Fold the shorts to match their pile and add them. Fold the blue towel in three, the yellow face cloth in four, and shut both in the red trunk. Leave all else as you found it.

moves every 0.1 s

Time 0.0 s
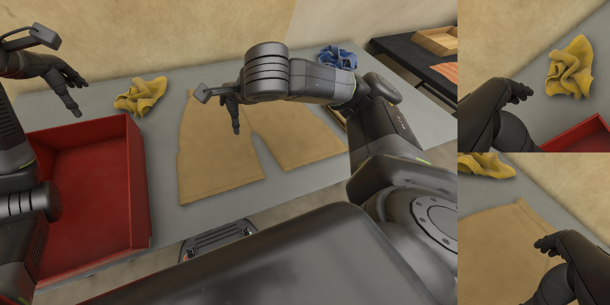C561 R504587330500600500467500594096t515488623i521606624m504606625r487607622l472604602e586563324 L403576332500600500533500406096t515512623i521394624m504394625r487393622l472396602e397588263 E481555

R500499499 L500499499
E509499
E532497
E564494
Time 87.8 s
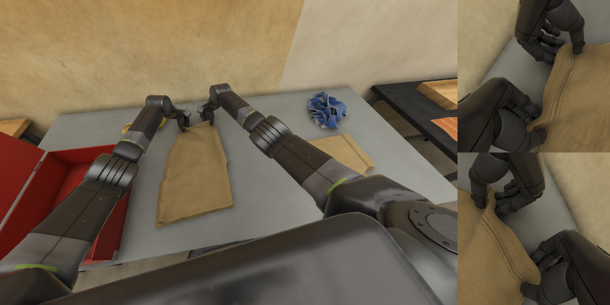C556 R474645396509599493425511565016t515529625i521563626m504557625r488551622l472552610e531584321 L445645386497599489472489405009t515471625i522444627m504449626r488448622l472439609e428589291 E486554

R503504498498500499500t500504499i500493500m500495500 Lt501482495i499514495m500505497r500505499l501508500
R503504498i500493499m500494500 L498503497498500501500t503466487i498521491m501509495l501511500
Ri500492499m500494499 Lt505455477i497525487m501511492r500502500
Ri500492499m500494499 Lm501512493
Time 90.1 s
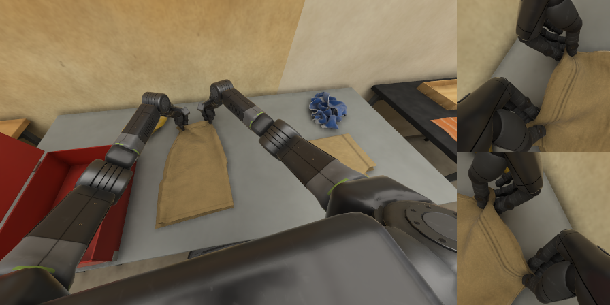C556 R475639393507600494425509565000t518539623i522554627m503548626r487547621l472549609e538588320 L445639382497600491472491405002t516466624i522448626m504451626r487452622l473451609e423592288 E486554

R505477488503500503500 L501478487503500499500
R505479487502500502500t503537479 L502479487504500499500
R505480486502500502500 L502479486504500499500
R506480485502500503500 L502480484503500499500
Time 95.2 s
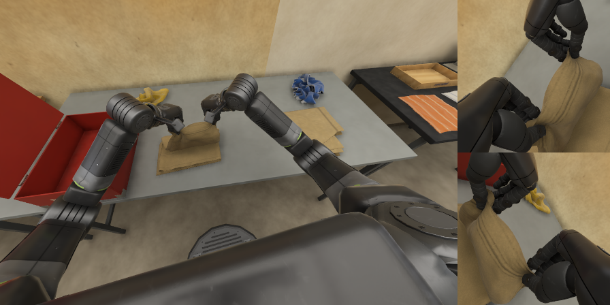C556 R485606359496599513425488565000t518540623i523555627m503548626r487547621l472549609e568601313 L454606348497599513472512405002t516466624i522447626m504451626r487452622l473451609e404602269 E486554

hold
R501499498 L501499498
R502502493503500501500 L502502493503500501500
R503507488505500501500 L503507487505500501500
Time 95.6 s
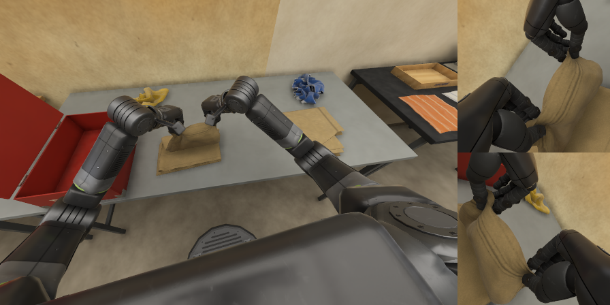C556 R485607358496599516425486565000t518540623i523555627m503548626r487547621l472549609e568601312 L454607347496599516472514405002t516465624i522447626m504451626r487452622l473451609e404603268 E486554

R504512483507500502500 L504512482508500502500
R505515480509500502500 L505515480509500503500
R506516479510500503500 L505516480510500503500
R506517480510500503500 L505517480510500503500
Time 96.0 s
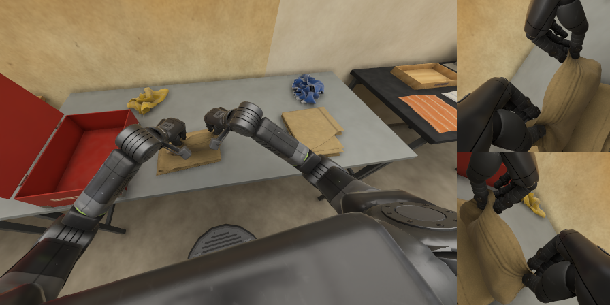C556 R487613351492596528426475563000t518540623i523555627m503548626r487547621l472549609e575608304 L456614340492596529472525408001t516465624i522447626m504450626r487452622l473451609e402609258 E486554

R505519481510500502500 L504519481510501503500
R504520483510500502500 L504519482510501503500
R504520483511500502500 L504520483510500502500
R504520484511500503500 L504520484511500502500
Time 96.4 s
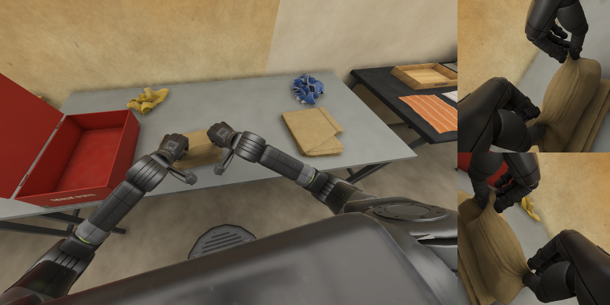C556 R489622344489590543427464558000t518540623i523555627m503548626r487547621l472549609e582614293 L458622333489590542470537412001t516465624i522447626m504450626r487452622l473451609e401615244 E486554

R504522485510500503500 L504522485511500503500
R504521486510500503500 L503521486510500503500
R504521488509500502500 L503521487509500502500
R503520489508500502500 L502519489509500502500
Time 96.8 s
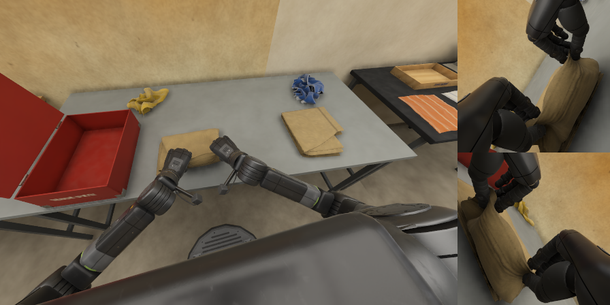C556 R490631339486583554429453552000t518540623i523555627m503548626r487547621l472549609e587619279 L459631328486583555468549419001t516465624i522447626m504450626r487452622l473451609e403619230 E486554

R502516492507500501500 L501516492507500502500
R501512495505500501500 L501513495505500501500
R501507498503500501500 L501507498
hold
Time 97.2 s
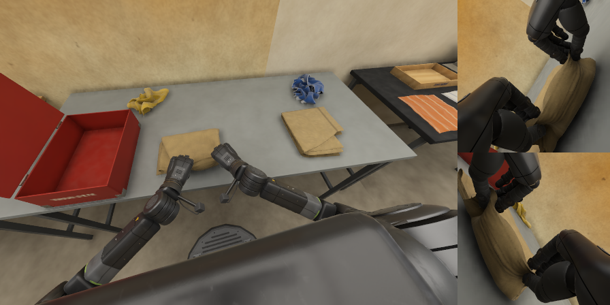C556 R490635337484579560430449549000t518540623i523555627m503548626r487547621l472549609e589621271 L460635326485579560467553422001t516465624i522447626m504450626r487452622l473451609e405621222 E486554

hold
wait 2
R500500501
R500500502 L499500502
hold
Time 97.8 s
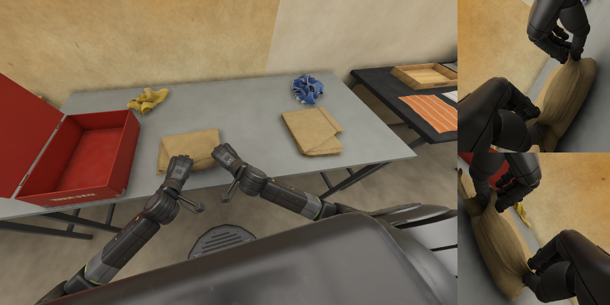C556 R490635338484579560430449549000t518540623i523555627m503548626r487547621l472549609e589621271 L460635327485579560468553422001t516465624i522447626m504450626r487452622l473451609e405621222 E486554

hold
hold
R502503496504500500500 L500503495504500501500
R503507490508500501500 L502507489508500502500e506503478
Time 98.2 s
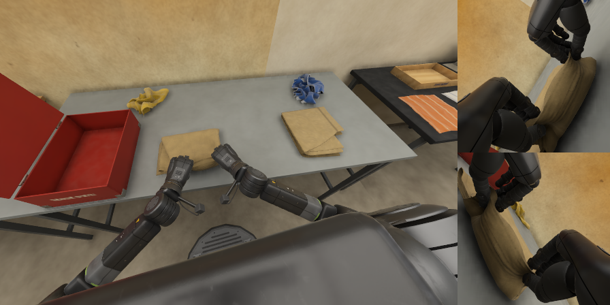C556 R491635337484578561430448548000t518540623i523555627m503548626r487547621l472549609e589622270 L460635326484578561467554423001t516465624i522447626m504450626r487452622l473451609e405622221 E486554

R504509486509500502500 L503509486510500503500
R504508487509500503500 L503508486510500503500
R504509487510500503500 L503509487509500502500
R503509489509500502500e496503465 L503509489508500502500
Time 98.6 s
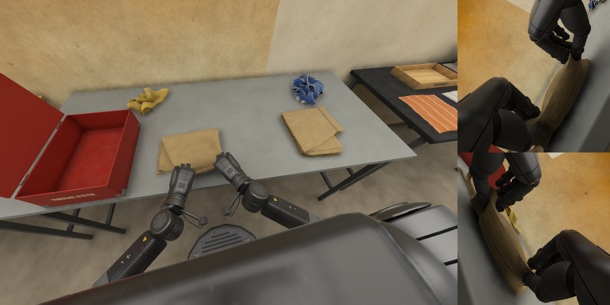C556 R492639331481567572432438539000t518541623i523555627m503548626r487547621l472549609e589624255 L461639320481567572465564432001t516465624i522447627m504450626r487452622l473451609e410623209 E486554

R502507493505500501500 L501506493505500502500
hold
hold
hold
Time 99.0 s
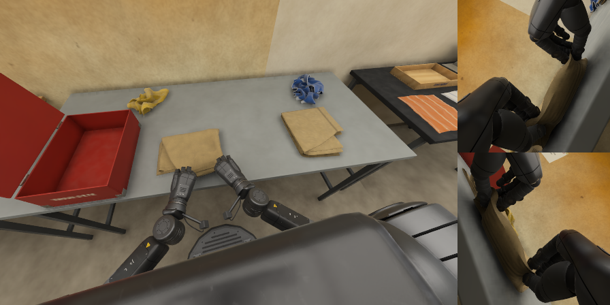C556 R492640330480564574433436537000t518541623i523555627m503548626r487547621l472549609e588625250 L461640319481564574464566434001t516465624i522447627m504450626r487452622l473451609e413624205 E486554

hold
R500497499498500499500 L500498498498500499500
R501496497496500499500t501527486i497478490m502494495r500504501l499504500 L501496496496500499500t503468485i497520491m501508495r500496500l499496501
R501497496495500499500t498506497i498497498m501507498r500508500l499509501 L501496496495500499500t500489496i499502498m500494499r500489500l498488501
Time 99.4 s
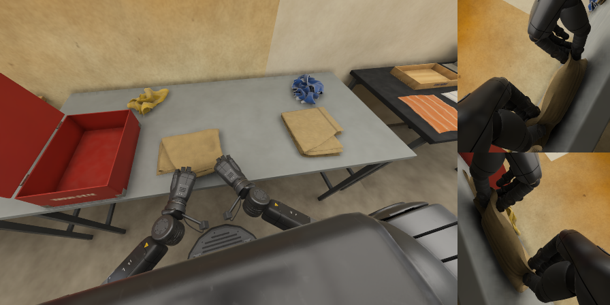C556 R493639329481567572432438540000t518541623i521557627m504549626r487549622l472551609e590624252 L462639318481567572465564431002t517465624i523446627m503450626r487450622l472449610e412623206 E486554

R501499496495500498500t497488501i499509498m500516499r499517501l499518500 L501498496494500499500t499506500i499488500m501490498r500485500l499482500
R501499496494500498500t497483502i500513499m500514499r500513500l500515500 L501499496494500498500t498510501i499486499m501484499r500484500l500486500
R501499496494500499500t497482502i500510497m501515500r501509500l501509499 L501499496495500498500t498512501i499487498m501485500r500491500l501493499
R501499496495500499500t499492501i500505499m501507501r501506500l501505499 L501499496495500499500i499494498m500491500r500495500l501495499
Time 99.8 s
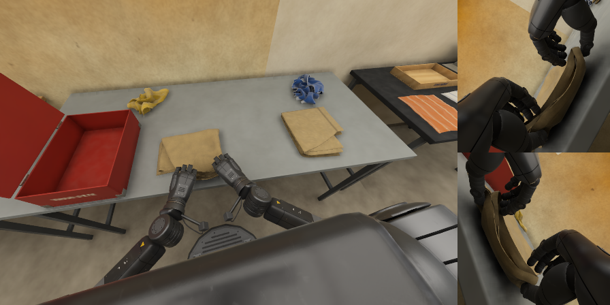C556 R493640327483573566431443544027t515525624i521569625m504567625r487564622l472567609e592623255 L462640316483573566466559426027t515474625i521432625m504432625r487434622l472433609e410622207 E486554

R501499496495500499500t500499500i500499500m500503501 L501499496494500499500t500502500i500499500m500498500r500498500
R501499496494500498500r500503500 L501500496494500499500t500499500
R500500496494500498500m500499500 L501500496495500498500i500502501
R500500497495500499500 L501500496495500498500t500494499i500501500r500503500l500504500
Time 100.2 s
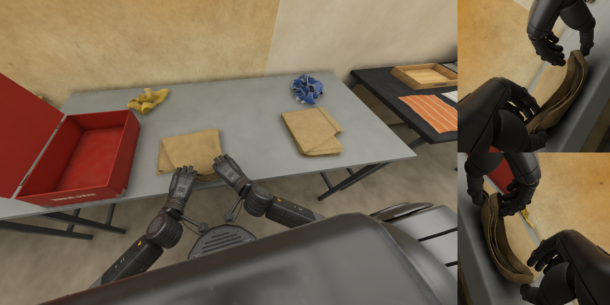C556 R494640325484578560429448549026t515526624i521567626m504568625r488568622l472570609e593622258 L463640313484578560468554422027t515474625i521432626m504432625r487432622l472430609e408622208 E486554

R501500497495500499500 L501499497495500499500t501490498i500502499m500501500r500504500
R501499498 L501499498t501492499
L500500500498500500500t500497500
R500500500499500500500 Lt500501500i500499500r500501500l500501500
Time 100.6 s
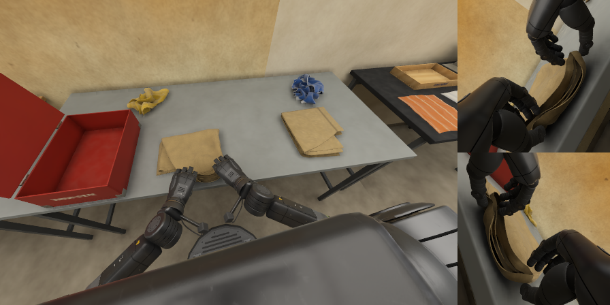C556 R494640324485581557429451550026t515526624i521567626m504568625r488568622l472570609e593622259 L463640312485581557468550420018t515467624i521434625m504433625r487436622l472434609e407622209 E486554

Lr500501500
Lt500501500l500501500
R500500500t500497500i500503500m500503500r500503500l500503500 L500500500t500501500r500501500
R501501494496500499500t500492500i500509500m500508500r500509500l500509500 L502500494496500499500t500504501i500497501m500498501r500497500l500497501
R502501488492500498500t500490500i500510500m500509500r500510500 L504500487492500498500t500511501i500493501m500493501r500490500l500490501
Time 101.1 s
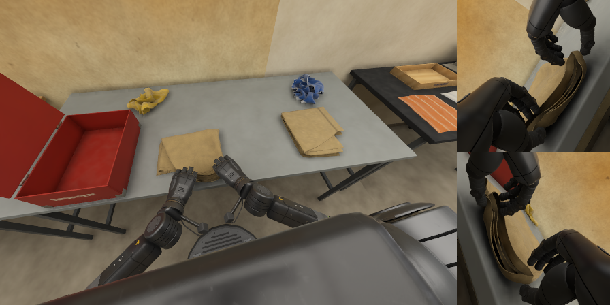C556 R494640323485581556429451551029t515524624i521569626m504569625r488570622l472572609e593621259 L463640312485581556468550420021t515468624i521433625m504433625r487437622l472435609e407622209 E486554

R503501486488500497500t500493500m500507500l500507500 L504499486488500496500t500514501i500490500m500490500r500486500l500487500
R504499488486499496500 L502499488485501496500t500512500l500489499
R506493496486497495500 L498493495485504498500r500494500
R507486505486495494500 L493486501486508499500
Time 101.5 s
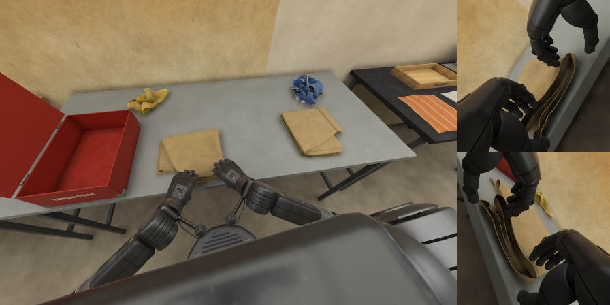C556 R496640317489591539426466558046t515516624i521578626m504578625r488578622l472580609e594620265 L464639306490591539468534412045t515483624i521423625m504423625r487423622l472421609e404620214 E486554

R509477511487494494500 L488477505486510500500
R511471513488494495500 L484472506486510500500e468477540
R512471514488494496500 L482471506487509499500
R511473514489496496500 L481474506489508499500
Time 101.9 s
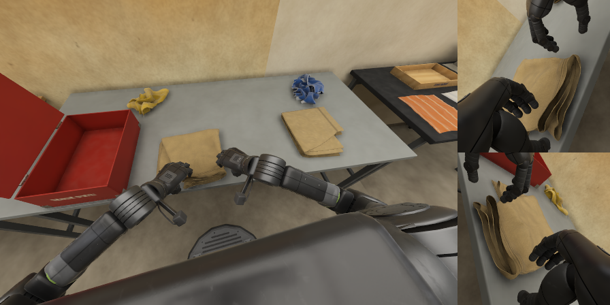C556 R501629321494597522419482556046t515516624i521578626m504578625r488579622l472580609e596613281 L458629307494597522456518412047t515484624i521422625m504422625r487422622l472420609e392612228 E486554

R510476515492500497500 L481477508492506499500
R509479517495504499500 L481480510494504499500
R509482520496506500500 L480481513495503499500
R509482522496507500500 L478482516496503499500
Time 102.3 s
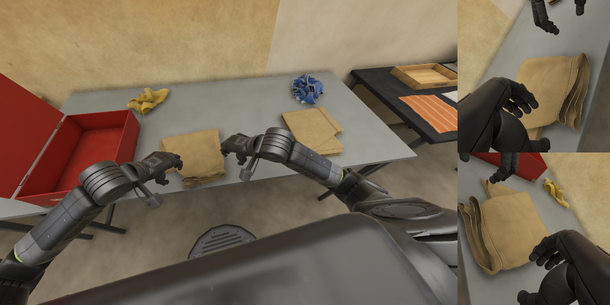C556 R505621326497599514420489559046t515516624i521578626m504578625r488579622l472580609e596608291 L451622310496599514450510414047t515484624i521422625m504422625r487422622l472420609e384603235 E486554

R508483525496507500500 L476483519497502499500
R507483527496506499500 L474483521497502499500
R507484530496506499500 L473484524496503499500
R507485532497506500500 L471485526496503499500
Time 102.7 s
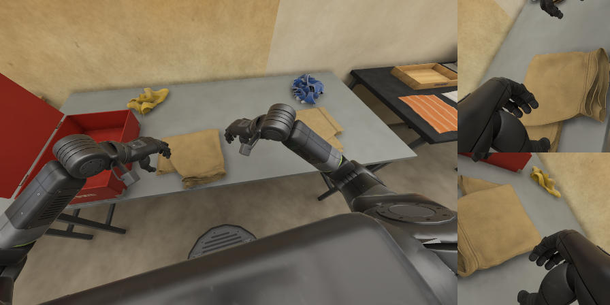C556 R509614338499600508426494567046t515516624i521578626m504578625r488579622l472580609e593604298 L440614319498600508447506416047t515484624i521422625m504422625r487422622l472420609e380595240 E486554

R506486535497506500500 L470486529496502499500
R506487535497506499500 L469486530497502500500
R505488534497506499500 L471488530497502500500
R505490532497506500500 L473490527497502500500
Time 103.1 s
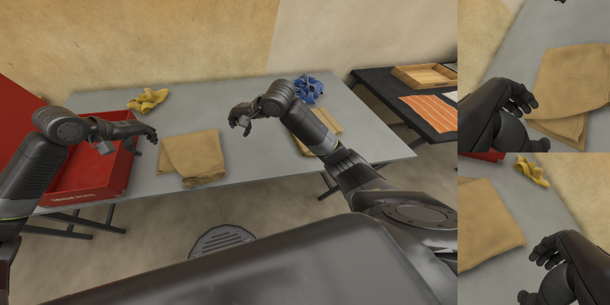C556 R511608353500600503432498574046t515516624i521578626m504578625r488579622l472580609e589600305 L427608331499600503444502417047t515484624i521422625m504422625r487422622l472420609e379590247 E486554

R504493527498504500500 L478493522498502500500
R503495519499503500500 L483495517499501500500
R502496510 L491496509
hold
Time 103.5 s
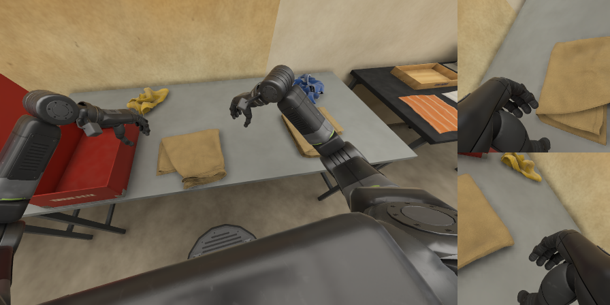C556 R512606361500600500436500577046t515516624i521578626m504578625r488579622l472580609e586597308 L419606338500600500442500418047t515484624i521422625m504422625r487422622l472420609e380588252 E486554

hold
hold
hold
hold
hold
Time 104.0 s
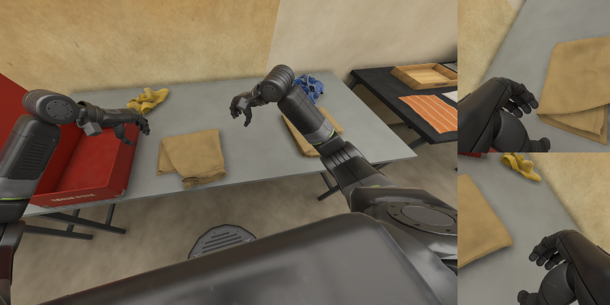C556 R512606362500600500436500577046t515516624i521578626m504578625r488579622l472580609e586597309 L419606338500600500442500418047t515484624i521422625m504422625r487422622l472420609e380588253 E486554

R500499497 L501499498
hold
hold
hold
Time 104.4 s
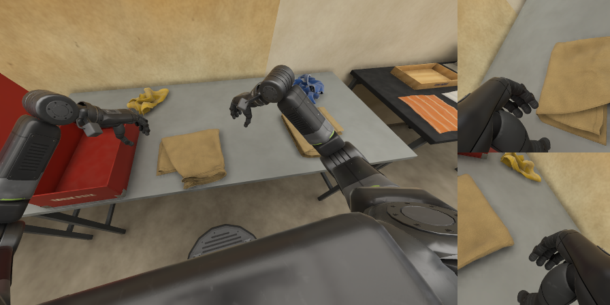C556 R512606361500600500436500577046t515516624i521578626m504578625r488579622l472580609e586597309 L419606338500600500442500418047t515484624i521422625m504422625r487422622l472420609e380588252 E486554

R491502505499502500500t500498500i500502500m500502500r500502500l500502500 L503502509499498500500t500503500i500497500m500497500r500497500l501497500
R480506510499505499500t500495500i500505500m500505500r500505500l501503500 L506506519499495501500t500505500i500495500m500495500r500494500
R471512515498507499500l501503500 L508512527498493501500l501497500
R467516517498508499500l500503500 L509515531498491501500t500503500l500497500
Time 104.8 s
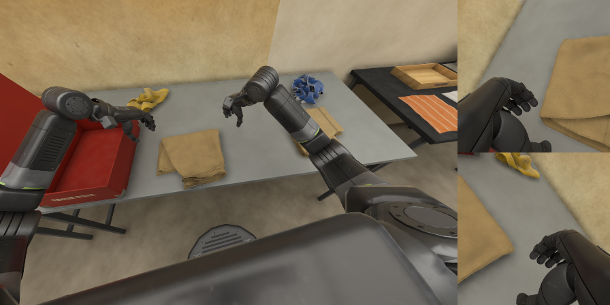C556 R505609365501600498441502580054t515512624i521582626m504582625r488583622l473583609e578598312 L421609345499600498447498415055t515488624i521418625m504418625r487417622l473417609e384589258 E486554

R467518517498509498500 L511519531498491501500
R469520515498509498500 L511520528498491502500
R472522514499509499500 L511523524498490502500
R474525513499509499500 L512524523498490502500
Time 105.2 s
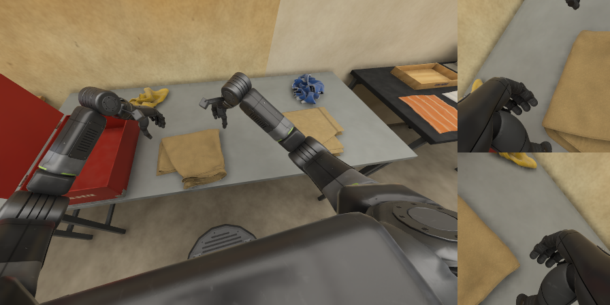C556 R490620372503600494453507588056t515511624i521582626m504583625r488583622l472585609e564599315 L426620358498600493461493408057t515489624i521418625m504418625r487416622l473415609e392591268 E486554

R477526511498509499500 L513526520498491501500
R479527511498509499500 L513527518498491501500
R483528509498508499500 L512529514498491502500
R486528507498507499500 L511527511498492502500
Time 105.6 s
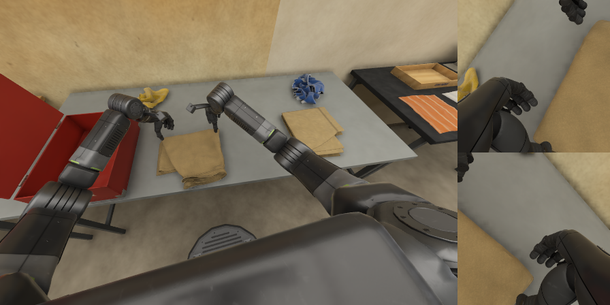C556 R482632377504599490464511593056t515511624i521582626m504583625r488583622l472585609e552600314 L431632365497599489474489404057t515489624i521418625m504418625r487416622l473415609e401594274 E486554

R490524504498506499500 L509523507498494501500
R494518502499505500500 L507518505499496500500
R497509501 L504510502
R500503500500501500500
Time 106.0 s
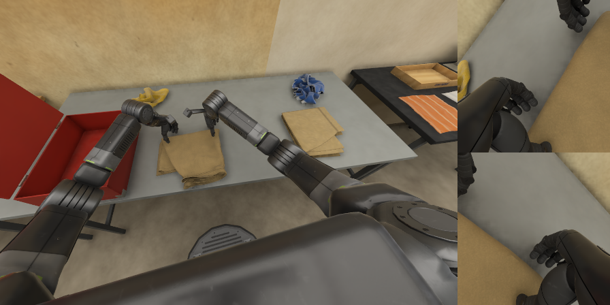C556 R479639378504599488470513594056t515511624i521582626m504583625r488583622l472585609e547601313 L433639367498599487479487403057t515489624i521418625m504418625r487416622l473415609e406596276 E486554

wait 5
R501498499
hold
hold
hold
R500503499 L501504499
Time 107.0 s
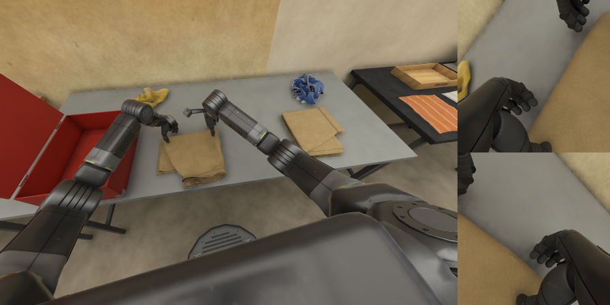C556 R479638378504599488470513595056t515511624i521582626m504583625r488583622l472585609e547601313 L433639367497599488479487403057t515489624i521418625m504418625r487416622l473415609e406596276 E486554

R500508499 L501508499
R500511499 L501511499
R501511499 L501511499
R501511499 L501511499
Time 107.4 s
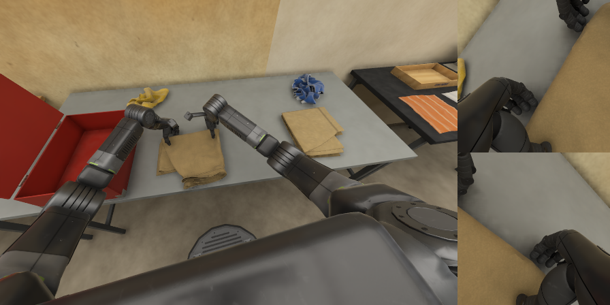C556 R479643378504599488470513594056t515511624i521582626m504583625r488583622l472585609e547602312 L433644367497599487479487403057t515489624i521418625m504418625r487416622l473415609e407597275 E486554

R501510499 L501510499
R501506499
L500504499m500499500
L500504499
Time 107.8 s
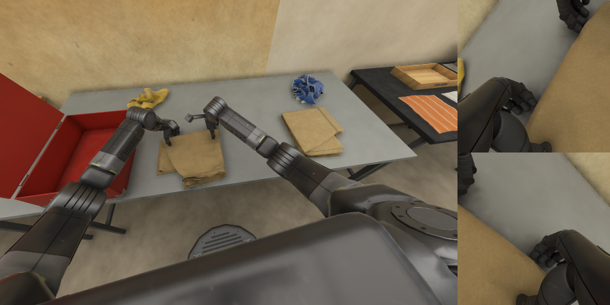C556 R479645379503599488470512595056t515511624i521582626m504583625r488583622l472585609e546603312 L433645368498599488478488403056t515490624i521419625m504418625r487416622l473415609e407598276 E486554

Rt501499500i500501500 Li500498501m500498501
Rt501503500i500498500m500497500r500497500l500496500 Lt500496501i500502501m500502501r500503500l500504500
R501503498t500506500i500495500m500495500r500495500l500494500 L500504497498500501500t500494500i500505500m500504500r500505500l500506500
R502503496498500499500m500495500r500495500l500494500 L499504496t500495500i500505500m500505500l500506500
R502503495t500505500m500495500r500495500l500494500 L499504494497500501500t500495500m500505500r500505500l500506500
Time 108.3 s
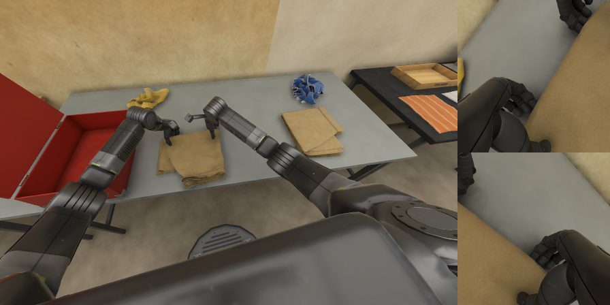C556 R479645378503599488470512595050t515514624i521580625m504578625r488579622l472579609e546603312 L433645368497599488478488403050t515487625i521421625m504422625r487421622l473420609e407598276 E486554

R502503495497500499500t500504500i500495500m500495500r500495500l500494500 L499504494t500496500i500505500m500505500r500505500l500506500
R502503495t500504500i500495500m500495500r500495500l500494500 L499504494497500501500t500496500i500505500m500505500r500505500l500506500
R502503495497500499500t500504500i500495500m500495500r500495500l500494500 L499504494497500501500t500496500i500505500m500505500r500506500l500506500
R503503495t501504500i500495500m500495500r500495500l500494500 L499504494496500501500t500495500i500505500m500505500r500506500l500505500
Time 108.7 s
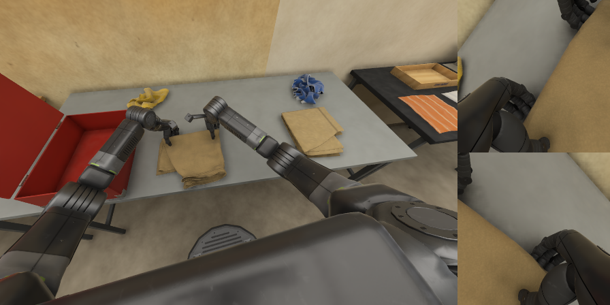C556 R479645377504599485470515594040t514519624i521576625m504572625r488572622l472571609e546603312 L433645367497599486479486403041t515482625i521424625m504429625r487428622l472429609e407598276 E486554

R503503495497500498500t501504500i500495500m500495500r500495500l500495500 L499504494t500495500i500505500m500505500r500506500l500505500
Rt500504500i500495500m500495500r500495500l501495500 L499504495497500501500t500495500i500505500m500505500r500506500l500505500
R502503496t500504500i500495500m500495500r500495500l501495500 L498504495497500501500t500495500i500505500m500505500r500506500l500505500
R502503496498500499500t500505500i500495500m500494500r500494500l500495500e502498502 L499504495497500501500t500494500m500505500r500506500l500505500
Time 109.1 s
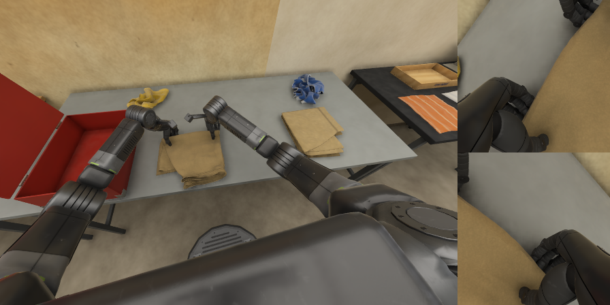C556 R480645376505599484470517594032t515522624i521570625m504567626r488566622l473564609e546603312 L433645366497599483479483404031t515478625i521429625m504435625r487435622l472435609e407597276 E486554

R502503496497500499500t500505500i500495500m500494500r500494500l500496500 L499504495497500501500t500494500i500505500m500505500r500506500l500505500
R502502496497500499500t500506500i500495500m500494499r500494500l500496500 L499504495497500501500t500493500m500505500r500506500l500505500
R502502496497500499500t500507500i500495500m500493499r500494500l500495500 L499503495497500501500t500493499i500504500m500505499r500506500l500505500
R502502496t500508500i500495500m500493499r500494500l500495500 L499503495t500492499i500504500m500506499r500506499l500505500
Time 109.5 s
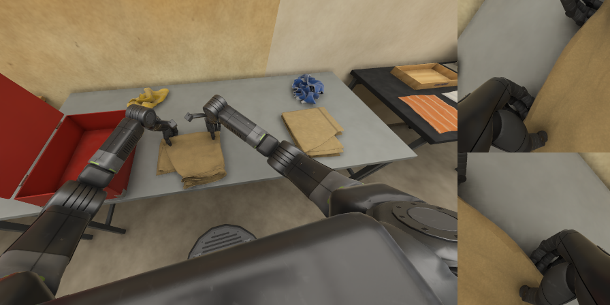C556 R480645375506598481470520593026t515523625i521567626m504563626r488560622l472560609e547602313 L433645365496598481479481404023t515474625i521432625m504439626r487442622l472441609e407597276 E486554

R502502496498500499500t500503499i500494500m500493499r500494499l500495500 L499503495497500501500t500492499i500505500m500506500r500506499l500505500
R502503496498500499500i500493500m500498499r500494499l500495500 Li500505500r500506500l500505500
R502502497498500499500i500493499r500494500l500495500 L498503496498500501500t500493500i500505500m500506500r500505500l501505500
R503502497498500499500i500492499r500495500l500495500 L498503496498499501500t500498500i500506500m500507499r500506500l501505500
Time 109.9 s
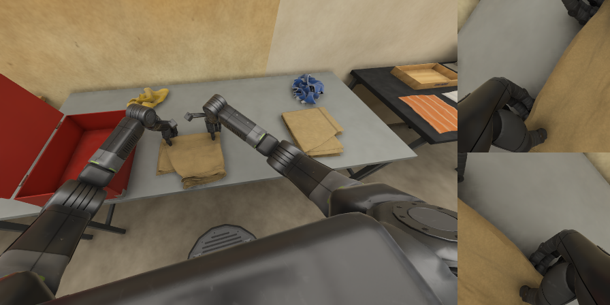C556 R480645374506597479470522593022t514523625i521561626m504560625r487553622l472552609e546602313 L433645364495598479479478405015t516470625i521436626m504443627r487449622l472448609e407597276 E486554

Ri500492499r500494500l500496500 L498503496497499501500i500506500m500507499l500504500
R502502498499500499500r500495499 Lt499498499i500507500m500503499
Ri500492499 Li500507499
R502501498t501513498i500494498m500498499r500503499l501504500 Li500508499
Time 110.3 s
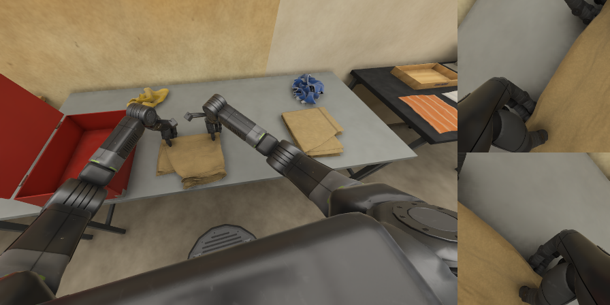C556 R480645374507597477470524593020t515522625i521556626m504560625r487548622l472549609e546601313 L433645363495597477479477405014t516472625i521441626m504446626r487452622l472451609e407596277 E486554

Rt502529492i499486494m500493497r501503500 Li500509499
Rt504542483i498479489m500489495l500503500 Lt501479494i499510496m500506497r500499500l501499500
Rt505541480i498478489m501489495r500499500 Lt503464486i498518492m500511495r500500499
Rt505537481m501491496r500497499l500499500 Lt505454477i498523488m501514493
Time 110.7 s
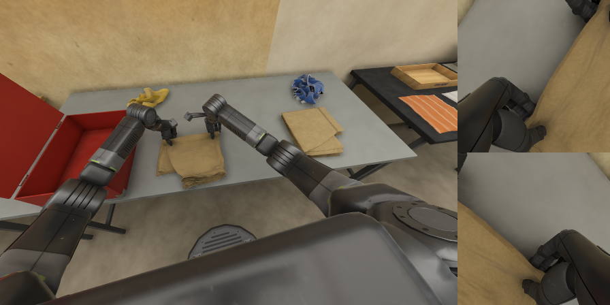C556 R480645373507597477470524592005t516534623i521553625m504555623r487553622l472553609e546602313 L433645363495597477479476405004t517465624i520445625m503448626r487451622l473450609e407596277 E486554

Ri498479490m501491497l500498500
Rt505536481i498477489m500490496r500496499 Lt504461479r501502500l500501500
Rt505537482m500489496l500498500
Rt504538481i497476489r501495499l500498500 Lt503461479i498523489m498514493
Rm500489495l500498500
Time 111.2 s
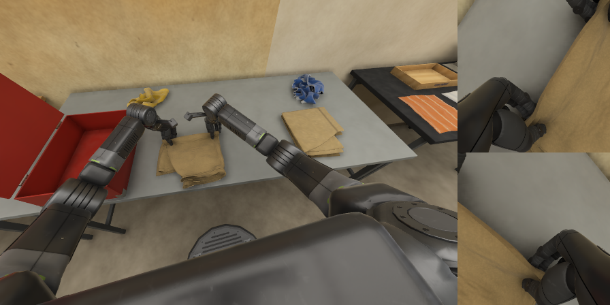C556 R480645374507597477470524592004t516534623i522553625m504554625r487551623l472550609e546601313 L432645363495597477479476405003t518464624i521445626m507447626r487451623l473451609e407596277 E486554

Rt505539480i497475488m501488494r501496499
Ri497474488
Rt505540480
Ri497474487m500487494
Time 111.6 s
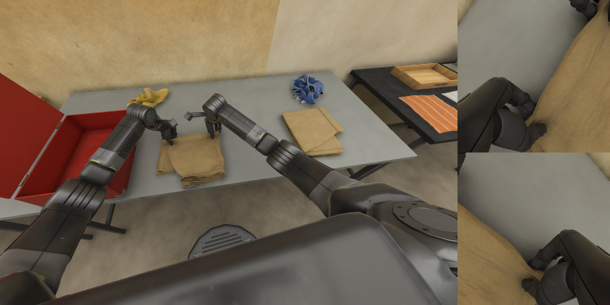C556 R480644374507597477470524592004t516533624i521552626m506554625r487550623l472549609e546601314 L432645364495597477479476405003t519464624i522445626m509447626r487451623l473451609e407596277 E486554

Rt505541479i497474487
R503499499501500499500 L499498498501500500500
R503493498502500500500 L499491497502500500500
R503485498504500501500 L499484497504500500500
